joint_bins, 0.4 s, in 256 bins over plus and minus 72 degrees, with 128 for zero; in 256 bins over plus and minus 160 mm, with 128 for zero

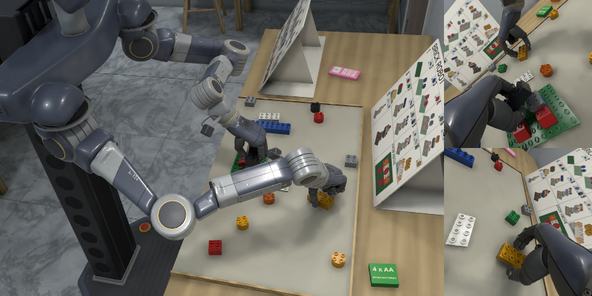R joints 17 67 -65 53 78 -63 -37, 632 -38 31, 0 0 -100, 47 88 0, 43, tips 15 17 125, 23 76 125, 7 76 126, -10 40 66, -22 39 60. L joints 27 64 -88 115 29 -96 77, 432 37 59, 0 0 -100, -100 3 0, 0, tips 19 -40 120, 23 -56 123, 6 -51 121, -11 -44 55, -22 -42 51. Torso joints 489. Base. Camera 667 -897 976, -24 71 -67, 97 24 -9

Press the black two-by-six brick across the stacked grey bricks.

128 128 128 128 128 128 128 116 128 128 128 128 128 128 128 128 128 128 128 128 128 128 128 128 128 128 128 128 128 128 42 127 138 129 128 118 129 128 115 130 128 129 129 128 129 129 128 128 128 128
